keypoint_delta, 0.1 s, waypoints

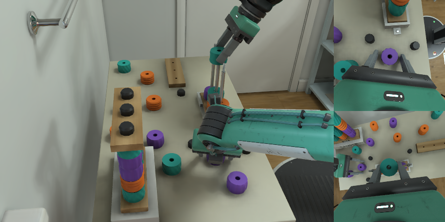R 136 411 814, -53 84 -5, -8 0 100, 46. L 116 594 617, 9 85 52, 98 0 -18, 64. Base. Camera 616, -1 59 80, 100 2 0

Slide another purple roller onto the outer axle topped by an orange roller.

R500502500501502510503501491 L500500499459500508538500493 B500500500
